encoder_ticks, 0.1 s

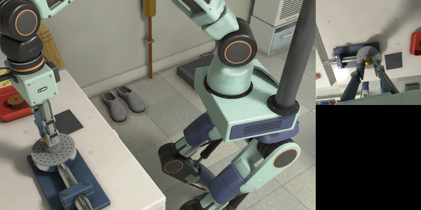R joints 15 41 58 76 -34 81 -164, 553 180 115, -1 0 -100, 42 -91 -1, 26. Torso joints 239. Base. Camera 456 776 678, -19 -73 -66, -97 25 0
2218,2513,2702,2916,1665,2967,182,26,239,0,0,2048

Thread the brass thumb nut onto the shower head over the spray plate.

2218,2514,2702,2917,1665,2966,183,0,239,0,0,2048
